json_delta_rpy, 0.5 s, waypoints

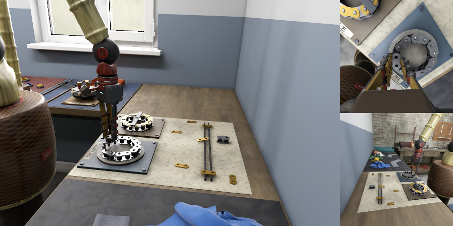R 443 27 863, 2 -1 -100, 79 -61 2, 22. Base. Camera 749 -735 1261, -13 92 -37, 99 15 4

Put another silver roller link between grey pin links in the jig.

{"arm": {"position": {"x": -0.3, "y": 0.5, "z": -14.8}, "rotation": {"roll": 0.0, "pitch": -0.1, "yaw": 0.0}, "grip": 0.00}}
